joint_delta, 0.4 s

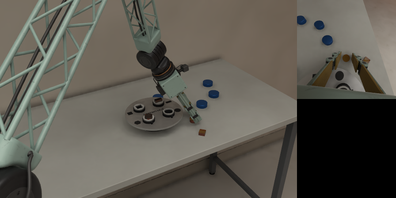R joints 12 53 103 -78 25 -52, 856 -319 40, 19 -46 -87, -93 -38 0, 47. Torso joints 221. Base. Camera -280 -337 787, 85 15 -51, 15 -99 -4

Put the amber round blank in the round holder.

R500502500494499506500 B500500500
